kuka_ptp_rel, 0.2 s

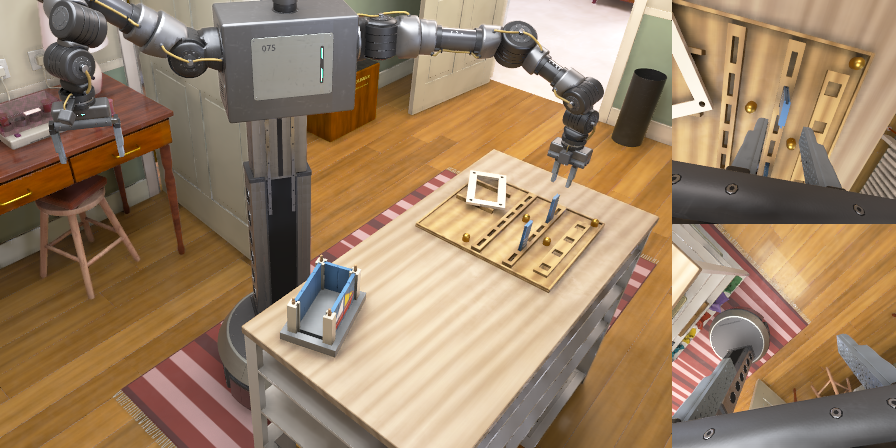R joints -2 127 2 123 -68 31 130, 344 -505 446, 0 0 -100, 0 -100 0, 110. L joints 94 78 -125 55 -64 18 13, 340 777 169, 0 0 -100, 84 54 0, 35. Torso joints 912. Base. Camera 1588 -342 1141, -76 25 -61, 29 96 3

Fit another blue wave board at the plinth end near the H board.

; hold
